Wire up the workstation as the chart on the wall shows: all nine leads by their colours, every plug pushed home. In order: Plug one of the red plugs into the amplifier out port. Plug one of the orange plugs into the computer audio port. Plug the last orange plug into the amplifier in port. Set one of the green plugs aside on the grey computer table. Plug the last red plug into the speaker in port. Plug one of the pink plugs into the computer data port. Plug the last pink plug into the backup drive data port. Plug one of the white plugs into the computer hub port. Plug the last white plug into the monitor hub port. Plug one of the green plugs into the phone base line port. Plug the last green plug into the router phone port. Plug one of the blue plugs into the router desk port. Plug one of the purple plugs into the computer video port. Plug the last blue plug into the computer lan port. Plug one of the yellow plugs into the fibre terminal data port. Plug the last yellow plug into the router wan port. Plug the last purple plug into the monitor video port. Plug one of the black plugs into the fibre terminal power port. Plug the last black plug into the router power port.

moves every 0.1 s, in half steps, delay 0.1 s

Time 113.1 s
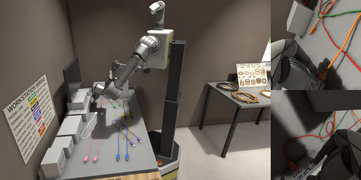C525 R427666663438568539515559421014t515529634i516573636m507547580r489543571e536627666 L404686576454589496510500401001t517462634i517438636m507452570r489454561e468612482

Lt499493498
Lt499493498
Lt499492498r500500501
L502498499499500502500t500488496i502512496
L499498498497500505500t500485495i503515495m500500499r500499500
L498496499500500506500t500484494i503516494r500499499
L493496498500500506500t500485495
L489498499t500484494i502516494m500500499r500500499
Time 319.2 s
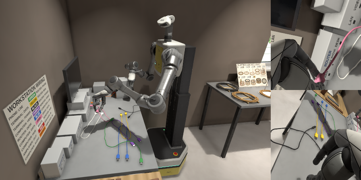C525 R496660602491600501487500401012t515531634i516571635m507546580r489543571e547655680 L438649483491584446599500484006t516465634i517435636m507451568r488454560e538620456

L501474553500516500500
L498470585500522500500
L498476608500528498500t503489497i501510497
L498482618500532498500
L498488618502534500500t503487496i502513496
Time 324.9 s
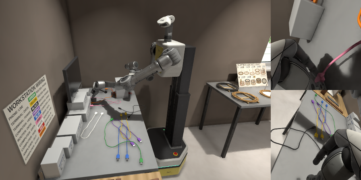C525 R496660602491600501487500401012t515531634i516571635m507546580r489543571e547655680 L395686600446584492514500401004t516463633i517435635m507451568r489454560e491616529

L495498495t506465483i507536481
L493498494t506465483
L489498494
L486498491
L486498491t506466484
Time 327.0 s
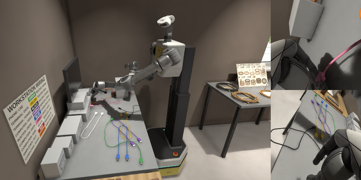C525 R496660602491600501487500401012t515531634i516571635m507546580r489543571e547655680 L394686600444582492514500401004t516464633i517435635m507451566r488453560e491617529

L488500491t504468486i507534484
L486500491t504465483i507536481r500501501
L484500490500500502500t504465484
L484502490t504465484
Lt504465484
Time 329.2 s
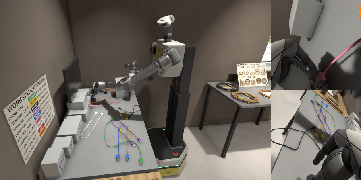C525 R496660602491600501487500401012t515531634i516571635m507546580r489543571e547655680 L394686599442581492514500401008t516465633i517432635m507451567r488454560e492617529

Lm500501506r501503507
Lt499504500i499496500m499502509r501503507
Lt500501500m499502508r500501505
Li500501500m500500506r500500504
Lm500500502
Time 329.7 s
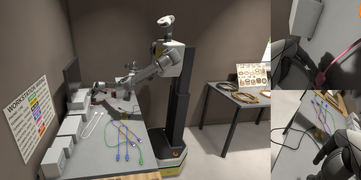C525 R496660602491600501487500401012t515531634i516571635m507546580r489543571e547655680 L393686599442581492514500401019t515474634i516424635m507453576r489457569e492617529

Li500501500m500500502
L506490499m500500502e495492495
L512476501
L522452494500502498500
L535426487501504496500
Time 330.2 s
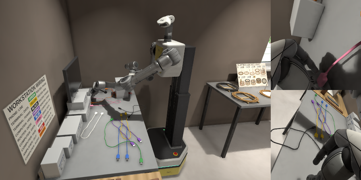C525 R496660602491600501487500401012t515531634i516571635m507546580r489543571e547655680 L394684600442581491514500401019t515474634i516424635m507453580r489457571e491617527

L544404475502508492500
L548394465502514488500
L549390459501516484500
L550392457502518482500
L552392458500520482500
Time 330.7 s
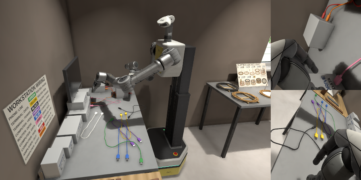C525 R496660602491600501487500401012t515531634i516571635m507546580r489543571e547655680 L406659593448585497506500400019t515474634i516424635m507453580r489457571e488607504

L552392456498522479500
L557398451499522477500
L567408445499522477500
L577426436496524479500
L584446430496524479500
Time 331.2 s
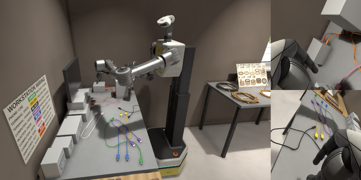C525 R496660602491600501487500401012t515531634i516571635m507546580r489543571e547655680 L423631579464593506484500401019t515474634i516424635m507453580r489457571e489582481

L589464425496522479500
L594480424494522478500
L596490422494520478500e541480441
L596496422494520480500e545480442
L591498425494518482500e546482446
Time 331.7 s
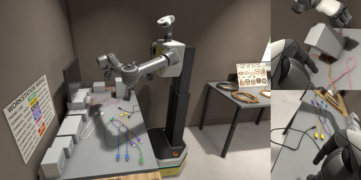C525 R496660602491600501487500401012t515531634i516571635m507546580r489543571e547655680 L446624560480598507467500406019t515474634i516424635m507453580r489457571e498577466

L585500434495514485500e547486451
L573500444496512489500
L556498457496510491500
L536498473
L517500489
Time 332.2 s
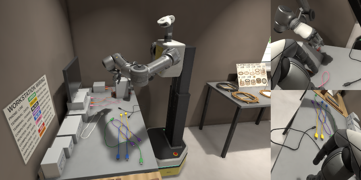C525 R496659602491600501487500401012t515531634i516571635m507546580r489543571e547655680 L467624544490599505455500411019t515474634i516424635m507453580r489457571e511573452

hold
hold
hold
hold
hold
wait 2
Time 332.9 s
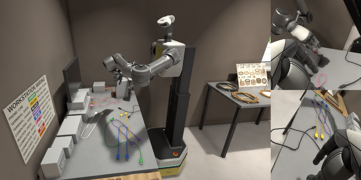C525 R496660602491600501487500401012t515531634i516571635m507546580r489543571e547655680 L469625542492600504454500411019t515474634i516424635m507453580r489457571e512572451

B500502500
B500510500
B500522500
B500534499
B500544499
L504500493 B500552500
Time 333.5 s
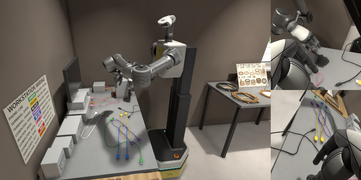C525 R498660591491600501487500401012t515531634i516571635m507546580r489543571e549655666 L470625532492600504454500411019t515474634i516424635m507453580r489457571e514572437

B499558500
B499562500
B500564499
B500565500
B500564500
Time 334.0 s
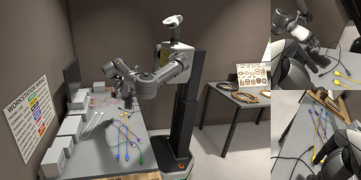C525 R502659562491600501487500401012t515531634i516571635m507546580r489543571e553655640 L475625502492600504454500411019t515474634i516424635m507453580r489457571e518572411

B500559500
B500552500
B499544500
B499535499
B500524499
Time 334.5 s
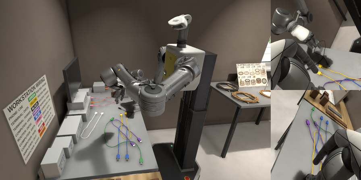C525 R506659531491600502487500401012t515531634i516571635m507546580r489543571e557655610 L479625472492600505454501411019t515474634i516424635m507453580r489457571e522572381

B500512500
hold
hold
hold
hold
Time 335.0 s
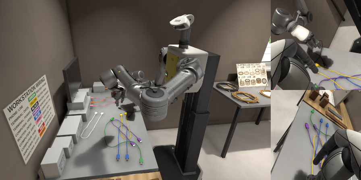C525 R507660526491600501487500401012t515531634i516571635m507546580r489543571e558655604 L480625466492600504454500411019t515474634i516424635m507453580r489457571e523572375

hold
hold
hold
hold
R495500513500492510500t500497500i500503500
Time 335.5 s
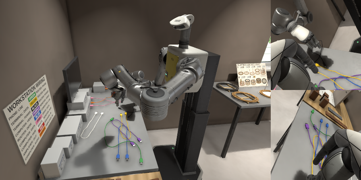C525 R507660525491600501487500401012t515531634i516571635m507546580r489543571e558655604 L480625466492600504454500411019t515474634i516424635m507453580r489457571e523572375

R487502524502484521500t499496500i500504500
R478504536502478531500
R472504545501474537500
R469506551498474540500t500499500
R469508551497474542500
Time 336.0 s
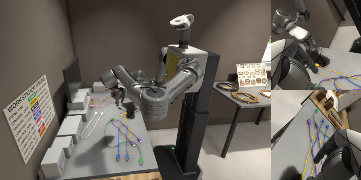C525 R502660532471596499503500400018t515527634i517575635m507547580r489543571e562650614 L480625466492600504454500411019t515474634i516424635m507453580r489457571e523572375

R467510552495476544500
R463512552491478543500
R460512547491480541500
R457512542492484537500
R455512530492490527500
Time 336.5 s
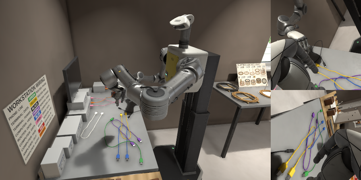C525 R490662545438577484525500403018t515526634i517575635m507547580r489543571e575641629 L480625466492600504454500411019t515474634i516424635m507453580r489457571e523572375

R460510516494494517500
R476506505498498510500
R494500501
hold
hold
